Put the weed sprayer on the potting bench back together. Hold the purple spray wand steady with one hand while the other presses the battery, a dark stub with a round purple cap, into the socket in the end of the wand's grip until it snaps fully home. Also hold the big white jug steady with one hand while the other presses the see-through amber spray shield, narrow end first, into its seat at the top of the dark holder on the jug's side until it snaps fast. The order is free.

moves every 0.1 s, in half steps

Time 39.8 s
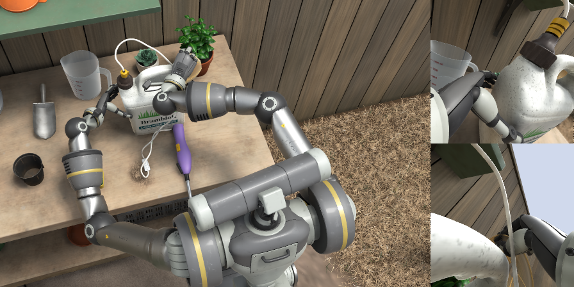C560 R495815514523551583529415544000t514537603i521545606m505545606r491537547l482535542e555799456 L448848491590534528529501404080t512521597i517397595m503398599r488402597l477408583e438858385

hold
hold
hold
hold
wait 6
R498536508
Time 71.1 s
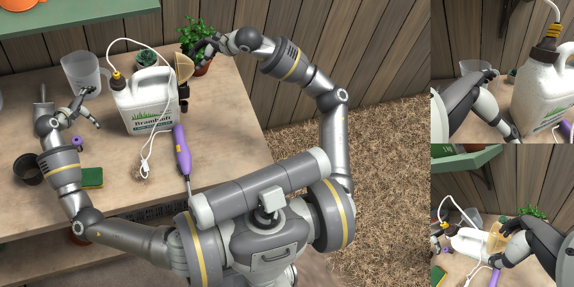C560 R502803498436567463476527593051t513508604i520571605m505570605r492534556l482533550e602802466 L426848482574564520521506402080t513532589i518390590m504389591r490389588l475396572e431847384

R521508477469498522500 L483508485495506537500
R517510472468498521500 L482508483495506537500
R515512471467500519500 L483508485495508537500
R512516471467502519500 L483508485495508537500
R509518466468502516500 L483510485495508537500
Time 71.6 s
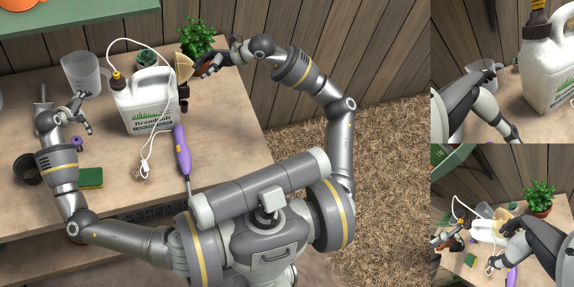C560 R506806489425540447469549582051t513508604i520571605m505570605r492534556l482533550e611813465 L420851477549586512512508401080t513532589i518390590m504389591r490389587l475396571e428842381

R506520462467502515500 L483510485497506535500
R504522462465504516500 L485510484497506535500
R504524462465504516500 L485510484495506537500
R504524462467504515500 L483510485495508537500
R503524460467504515500 L483510485495508537500
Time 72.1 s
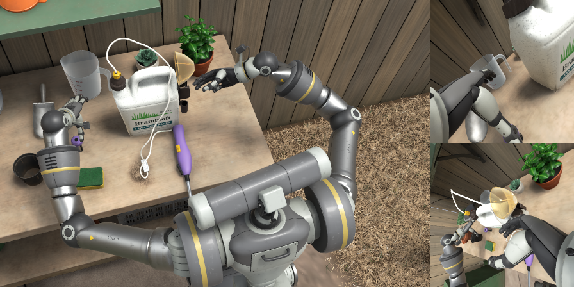C560 R507811478419511442463567564051t513508604i520571605m505570605r492534556l482533550e617824463 L414854473517598507503507400080t513532589i518390590m504389591r490389587l474395571e425839376

R503522460464502514500 L485512484495506537500
R504524459464502514500 L485512484496506534500
R504524459467504515500 L485512484496508534500
R503522460467504515500 L485512484495508537500
R501522458467504515500 L483510485495506537500
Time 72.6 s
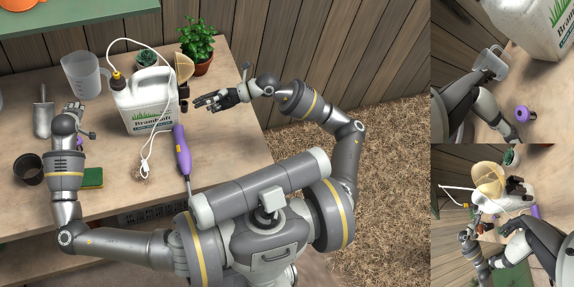C560 R508815469418484445455578544051t513508604i520571605m505570605r492534556l482533550e623835459 L410857469487599503495503400080t513532589i518390590m504389591r489389587l474395571e423838371

R502522463470504512500 L487512487496506531500e491490479
R502516475478502510500 L491508489498504523500
R500508486487500506500 L494504494499502513500
R500502493494500502500 L496502498499502506500
hold
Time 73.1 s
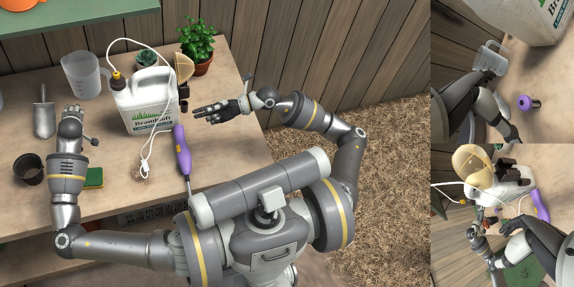C560 R508818462419468451450581530051t513508604i520571605m505570605r492534556l482533550e626841456 L406858466469595502491499400080t513532589i518390590m504389591r489389587l474395570e422836367

R500502500 L500502500500500500500
hold
R500500500
R499496498497500502500e500494500
R494488494489498505500e498492501
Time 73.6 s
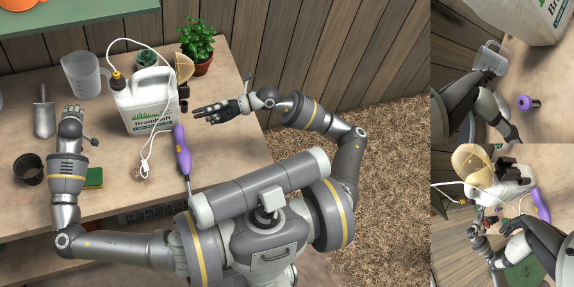C560 R508817462419466452449581528051t513508604i520571605m505570605r492534556l482533550e626841456 L407858466469595502492500400080t513532589i518390590m504389591r489389587l474395570e422836367

R491480489481498508500e495494503
R487472487473498510500e492496505
R484466487464498511500e490494507
R482460488457498514500e488492508
R481456489448498515500e487490509
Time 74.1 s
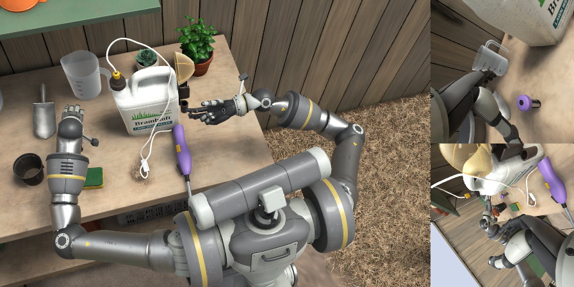C560 R504807459425444465440580501051t513508604i520571605m505570605r492534556l482533550e624839457 L407858466469595502492499400080t513532589i518390590m504389591r489389587l474395570e422836367

R480454494438498514500e485488510
R478456500431498512500e483488511
R474462505424500509500e480486510
R473470513418502506500e479484511
R470480520415502501500e479482511
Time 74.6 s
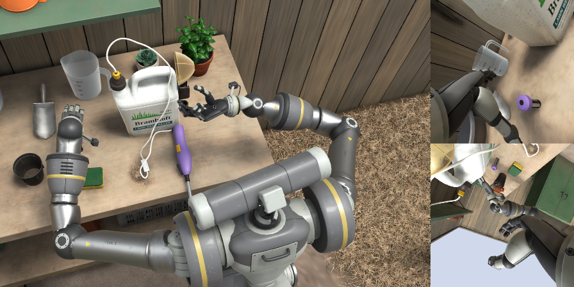C560 R497797462431429512433556451051t513508604i520571605m505570605r492534556l482533550e619835460 L407858466469595502492500400080t513532589i518390590m504389591r489389587l474395570e422836367

R469498525410502497500e477480513
R467514526406506492500e477478513
R465534527404508484500e477478513
R468550524406510480500e476476511 L500498500
R472568519408514476500e478474510
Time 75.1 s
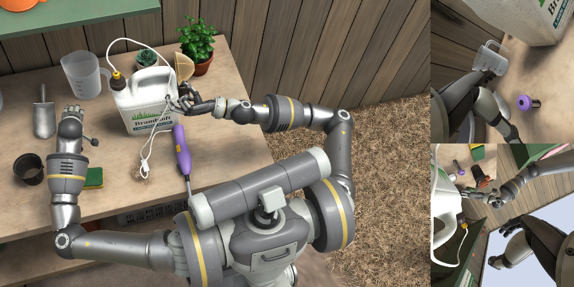C560 R489804470428466561432513427051t513507604i520571605m505570605r492534556l482533550e613829463 L406858466469595502492499400080t513532589i518390590m504389591r489389587l474395570e422836367

R479578511410518473500e478474510
R488586503415520469500e478476507
R498592497420522466500e480478506
R506590491427524464500e480480506
R513584484433524463500
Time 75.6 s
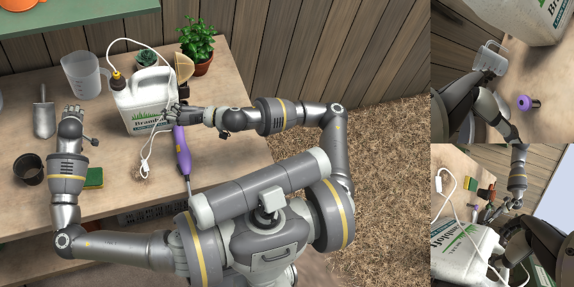C560 R488833471447547571416482449051t513507604i520571605m505570605r492534556l482533550e607824465 L407858466469595502492499400080t513532589i518390590m504389591r489389587l474395570e422836367

R521578477438524464500
R527568475447522466500
R527558473455520467500
R527548473461518470500
R527538475468516473500
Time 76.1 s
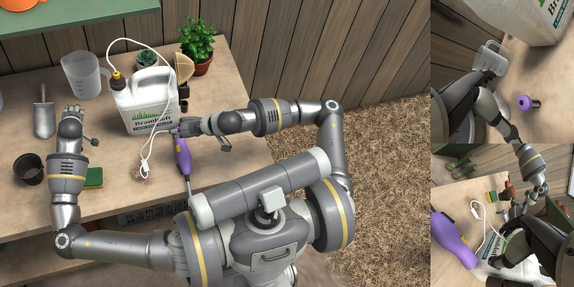C560 R496850463479585548404491474051t513507604i520571605m505570605r492534556l482533550e603821466 L407858466469595502492499400080t513532589i518390590m504389591r489389587l474395570e422836367

R523528480474512479500e492486503
R518520484482510483500
R511512488488506489500
R506506494
hold
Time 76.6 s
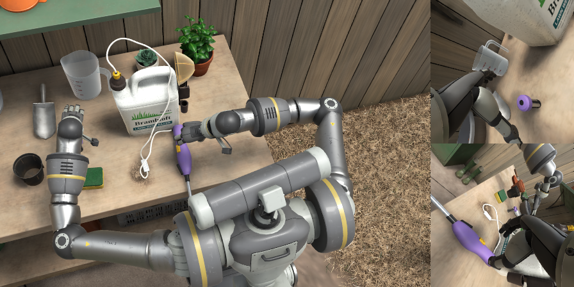C560 R500855459492592537402499480051t513507604i520571605m505570605r492534556l482533550e602819467 L407858466469595502492500400080t513532589i518390590m504389591r489389587l474395570e422836367

R500500500500500500500
hold
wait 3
R500498500
hold
hold
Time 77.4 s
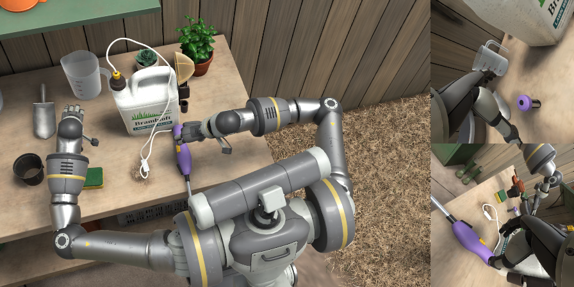C560 R500854459492592537402499480051t513507604i520571605m505570605r492534556l482533550e602819467 L407858466469595502492499400080t513532589i518390590m504389591r489389587l474395570e422836367

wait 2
Rt500497501i500504501m500503500r500499503
Rt500490501i499511501m500509501r499500518l501497509
Rt500485499i498515499m499515500r498519541l499506530
Rt500486499i498513498m498516500r497549543l496532540
Rt500491498r499551528l492555526
Rt500495499r500539508l494545509
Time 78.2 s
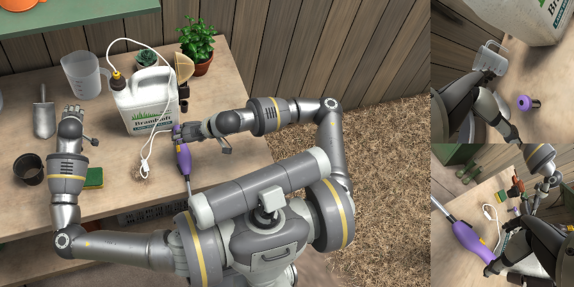C560 R500854459492592537402499480081t513491604i518588605m503588606r489571604l478559591e602819467 L407858466469595502492499400080t513532589i518390590m504389591r489389587l474395570e422836367

Rr500518499l499524497
Rr500509498l501509497
Rr500504499
Rl500505498 Lt500497503i501503504m500502502r500503502
Lt500491508i501510509m500508507r499524509l501509509
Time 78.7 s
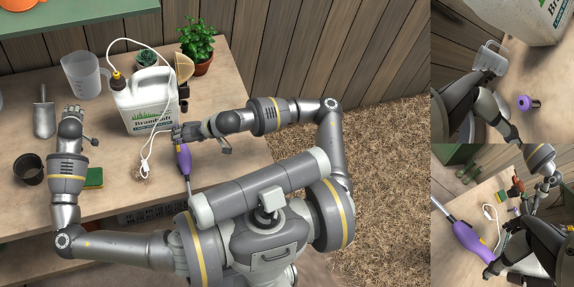C560 R500854459492592537402499480081t513489603i518589604m503589606r490590602l477586587e602819467 L407858466469595502492499400080t513531590i518391590m504389591r490389588l474395570e422836367

Lt501484511i502516512m501515511r500563499l504538518
Lt501483511i502517511m502518512r502571475l507565501
Lt501487507m501514508r503551460l507561471
Li500507503r502519468l503536462
Lt499497501l502509475
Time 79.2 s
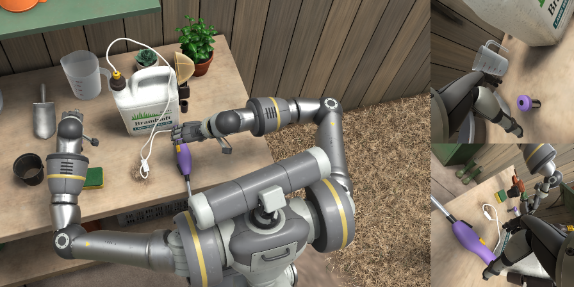C560 R500854459492592537402499480081t513489603i518589604m503589606r490590602l476588586e602819467 L407858466469595502492499400080t514512603i520410604m505409604r491466560l481467559e422836367

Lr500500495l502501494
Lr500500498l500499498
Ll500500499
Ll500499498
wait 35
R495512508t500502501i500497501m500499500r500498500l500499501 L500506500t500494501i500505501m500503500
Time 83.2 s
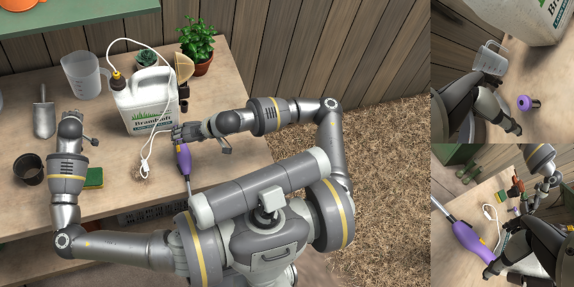C560 R500854459492592537402499480081t513489603i518589604m503589606r490590602l476588585e602819467 L407858466469595502492499400080t513511603i520411604m505410605r491466556l482467550e422836367

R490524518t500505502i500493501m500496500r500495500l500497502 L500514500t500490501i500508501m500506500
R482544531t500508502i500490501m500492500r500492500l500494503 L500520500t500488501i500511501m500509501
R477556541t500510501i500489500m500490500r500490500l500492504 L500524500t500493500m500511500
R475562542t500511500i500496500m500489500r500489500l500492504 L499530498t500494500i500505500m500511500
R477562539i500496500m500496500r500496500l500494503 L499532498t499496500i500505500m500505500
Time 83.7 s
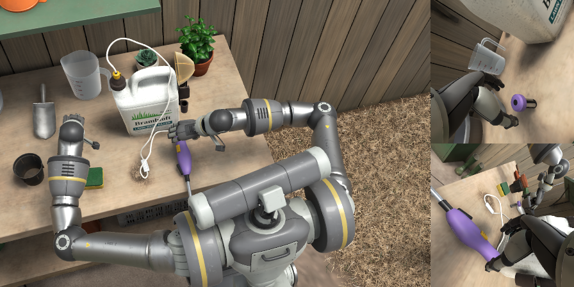C560 R495866468492592537402499480065t513500605i518576605m503579606r490579602l476580590e598826466 L407864466469595502491499400063t513498604i520423605m505422605r491466556l482467550e422838366

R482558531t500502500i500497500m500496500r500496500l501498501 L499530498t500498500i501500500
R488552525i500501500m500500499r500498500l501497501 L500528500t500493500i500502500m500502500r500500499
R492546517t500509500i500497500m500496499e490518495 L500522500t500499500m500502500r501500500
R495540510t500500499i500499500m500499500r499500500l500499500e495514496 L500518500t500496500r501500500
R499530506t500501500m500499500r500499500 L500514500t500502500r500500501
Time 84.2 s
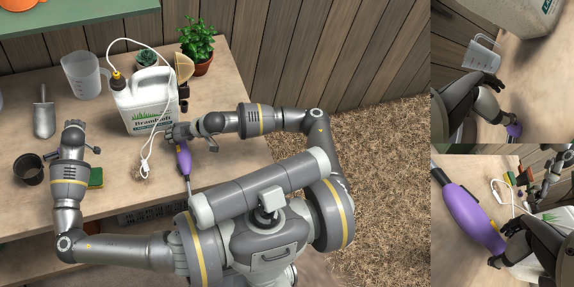C560 R492880474492592537402499480053t513508605i518574606m503574605r490575602l477575592e595832465 L406871466469595502492500400055t513493604i520426605m505426605r492466555l482467550e423840365

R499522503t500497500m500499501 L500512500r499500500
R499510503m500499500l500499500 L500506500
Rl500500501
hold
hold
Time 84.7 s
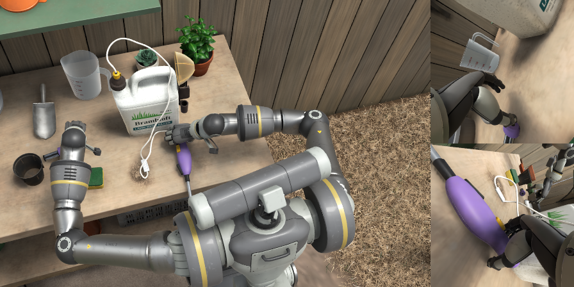C560 R492883475492592537402499480056t513505605i518574606m503573605r490574602l477576591e595834464 L406872466469595502492500400056t513495604i520426605m505426605r491466555l482467550e423840365

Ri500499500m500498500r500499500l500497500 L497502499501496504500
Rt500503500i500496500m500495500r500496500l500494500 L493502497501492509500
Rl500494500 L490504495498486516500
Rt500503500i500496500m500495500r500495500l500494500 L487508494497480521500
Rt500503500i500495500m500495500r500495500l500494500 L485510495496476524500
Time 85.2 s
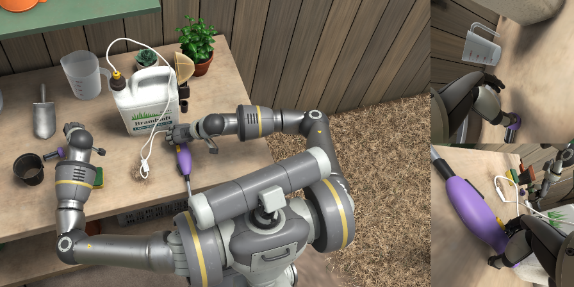C560 R492883475492592537402499480048t513508605i518569606m503568605r490569602l477568592e595834464 L403873465457590497504498400056t513495604i520426605m505426605r491466555l482467550e423841365

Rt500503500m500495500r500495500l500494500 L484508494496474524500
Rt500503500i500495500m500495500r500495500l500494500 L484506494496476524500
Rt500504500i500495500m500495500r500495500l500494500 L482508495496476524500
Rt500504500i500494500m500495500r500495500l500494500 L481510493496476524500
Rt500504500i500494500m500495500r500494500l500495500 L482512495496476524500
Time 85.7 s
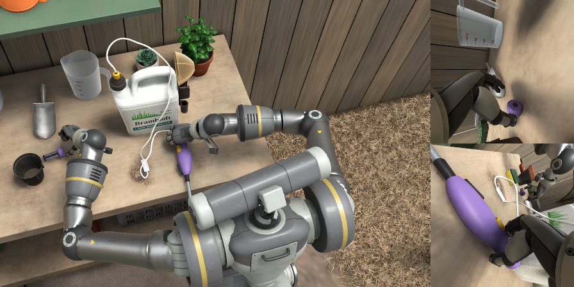C560 R492883475492592537402499480037t513512605i518562606m503561605r490562602l477559592e595834464 L399875463442580484525498403056t513495604i520426605m505426605r491466555l482467550e425845369

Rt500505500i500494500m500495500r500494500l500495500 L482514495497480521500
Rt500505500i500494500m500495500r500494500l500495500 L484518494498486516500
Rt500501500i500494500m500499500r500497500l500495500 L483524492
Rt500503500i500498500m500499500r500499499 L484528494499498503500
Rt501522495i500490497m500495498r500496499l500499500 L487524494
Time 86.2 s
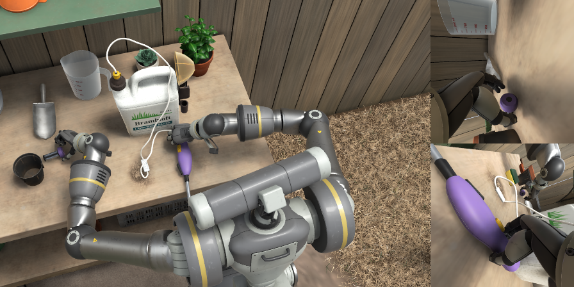C560 R492883475492592537402499480031t513513605i518556606m503557606r490557603l477552592e595834464 L394880461435572476536501407056t513495604i520426605m505426605r491466555l482467550e427848371

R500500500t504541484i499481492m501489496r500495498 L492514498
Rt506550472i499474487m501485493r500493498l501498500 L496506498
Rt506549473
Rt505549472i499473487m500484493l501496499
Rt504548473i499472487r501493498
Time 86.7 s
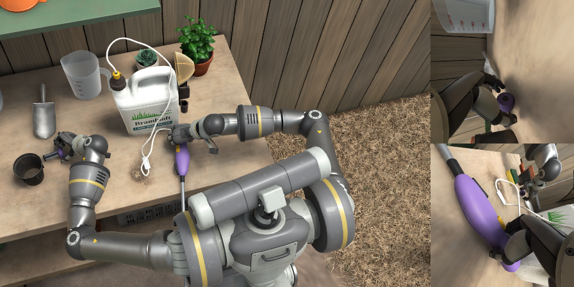C560 R492883475492592538402499480025t516518605i518555605m503556605r489556602l477550592e595834464 L393882460435572476536501407056t513495604i520426605m505426605r491466555l482467550e427849370

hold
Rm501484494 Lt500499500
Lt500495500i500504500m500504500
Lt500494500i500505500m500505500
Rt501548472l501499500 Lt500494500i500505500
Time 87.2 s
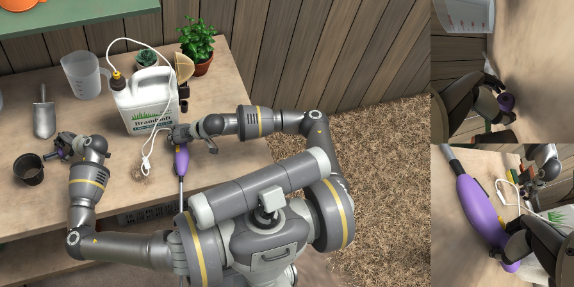C560 R492883475492592538402499480025t517518605i518555605m502556605r490555602l477549591e595834464 L393882460435572476536501407048t513490604i520430605m505430605r491466555l482467550e427849370

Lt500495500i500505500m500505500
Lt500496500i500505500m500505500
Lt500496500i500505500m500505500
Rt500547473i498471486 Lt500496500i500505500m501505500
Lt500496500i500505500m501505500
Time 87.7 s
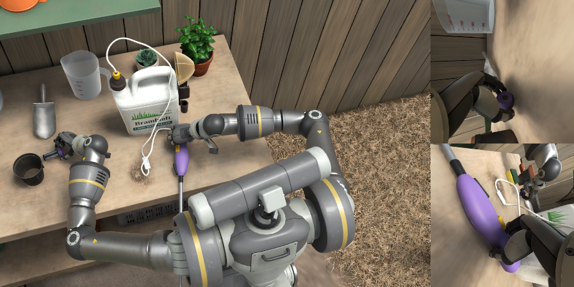C560 R491883475492592538402499480025t516518604i518555606m502556605r490555602l477549591e595834464 L393882460435572476536501407036t513485604i520436605m505436605r491466555l482467550e427849370

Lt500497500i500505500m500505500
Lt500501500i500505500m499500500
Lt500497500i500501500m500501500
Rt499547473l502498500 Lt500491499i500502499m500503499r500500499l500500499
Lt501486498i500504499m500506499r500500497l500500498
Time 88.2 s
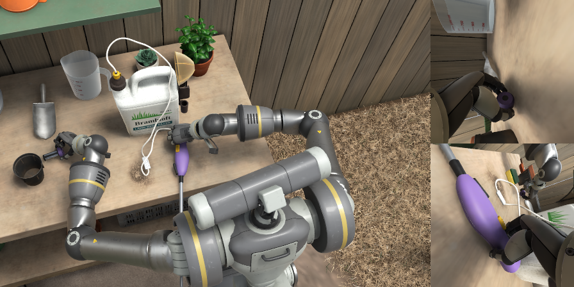C560 R491883475492592538402499480025t516518604i518555605m502556605r490555602l477549591e595834464 L393882460435572476536501407033t513484605i520439605m505438605r491466555l482467550e427849370

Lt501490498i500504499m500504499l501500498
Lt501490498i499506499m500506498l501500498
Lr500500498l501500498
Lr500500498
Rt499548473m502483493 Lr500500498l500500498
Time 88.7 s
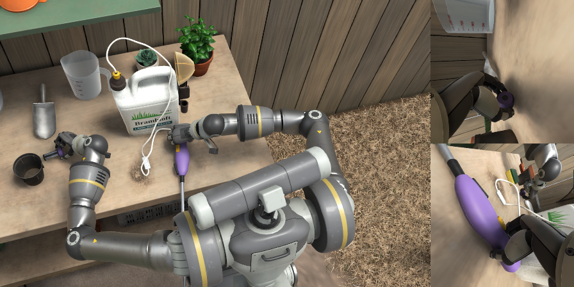C560 R491883475492592538402499480025t515518604i518555605m502556605r490556602l477550592e595834464 L393882460435572476536501407031t513483604i520440605m505439605r491467551l482467547e427849370

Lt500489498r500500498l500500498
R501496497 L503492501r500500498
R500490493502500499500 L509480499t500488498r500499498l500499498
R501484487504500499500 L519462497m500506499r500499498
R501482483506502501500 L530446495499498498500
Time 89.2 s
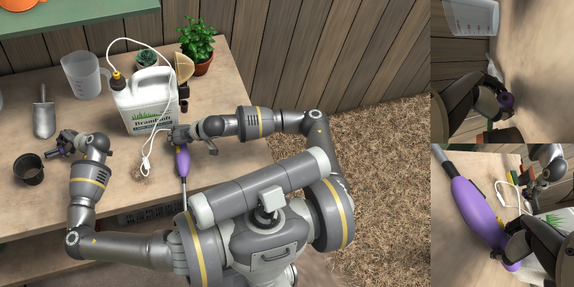C560 R492881473492591540402500480025t514517605i518555605m504556605r490556602l477551592e595833465 L396877460435572475536501407031t513483605i520440605m505439605r492466549l482466544e427848370

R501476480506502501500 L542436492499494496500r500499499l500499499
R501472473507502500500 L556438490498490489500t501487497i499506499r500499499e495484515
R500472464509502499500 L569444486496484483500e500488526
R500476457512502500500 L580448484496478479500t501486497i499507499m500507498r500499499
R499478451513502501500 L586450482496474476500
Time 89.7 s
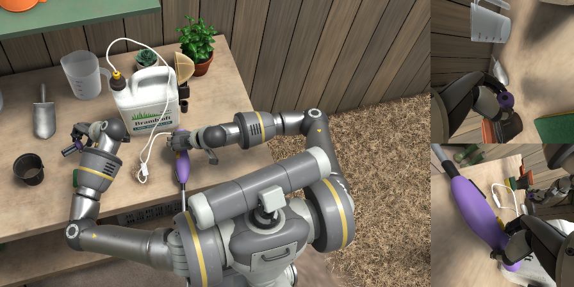C560 R492874464492587549402501482025t514517605i518555605m504556605r490556602l477551592e594832465 L414861456450580466548493413031t513483604i520440605m505439606r492465547l482465543e427845376

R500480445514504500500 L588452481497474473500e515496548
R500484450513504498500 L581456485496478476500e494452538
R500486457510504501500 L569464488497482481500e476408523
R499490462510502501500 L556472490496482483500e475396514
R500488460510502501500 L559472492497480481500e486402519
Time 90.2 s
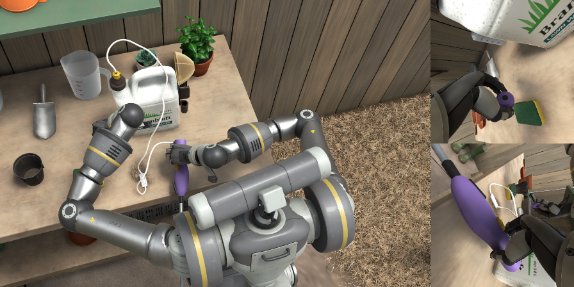C560 R492870452494580560401503486025t514517605i518555605m504556605r490556602l477551592e589833464 L434852452473586456561480424031t513483604i520440605m505439606r492464547l482465543e425829384

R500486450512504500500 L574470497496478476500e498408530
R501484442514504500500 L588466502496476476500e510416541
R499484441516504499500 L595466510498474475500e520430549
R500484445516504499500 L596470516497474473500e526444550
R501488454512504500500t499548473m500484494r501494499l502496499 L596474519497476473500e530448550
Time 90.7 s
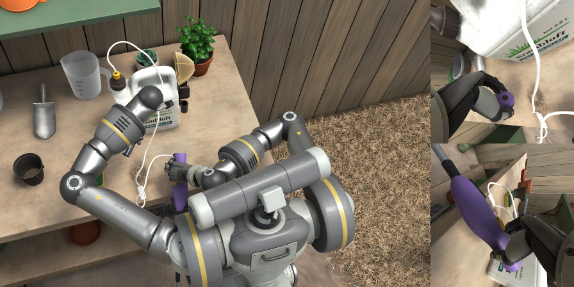C560 R492866438496570571401505490025t514517605i518555605m504556605r490556602l477551592e576834462 L459843454504587451570463440031t513483604i520440605m505439605r492464547l482465543e428809395

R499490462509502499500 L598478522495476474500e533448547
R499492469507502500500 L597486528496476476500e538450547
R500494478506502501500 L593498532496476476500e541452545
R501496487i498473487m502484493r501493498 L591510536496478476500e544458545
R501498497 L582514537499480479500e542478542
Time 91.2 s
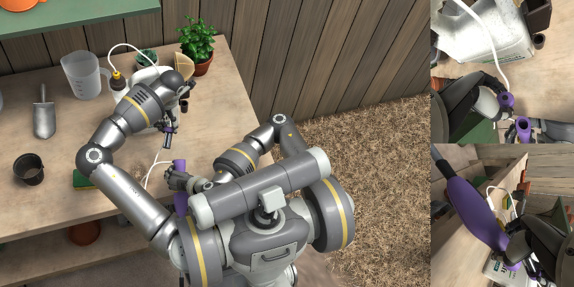C560 R492864432497566575400505492026t511517604i518554605m503556606r490557602l477552592e568834460 L486842462533581452572445457031t513483604i520440605m505439605r492464547l482465543e439796408

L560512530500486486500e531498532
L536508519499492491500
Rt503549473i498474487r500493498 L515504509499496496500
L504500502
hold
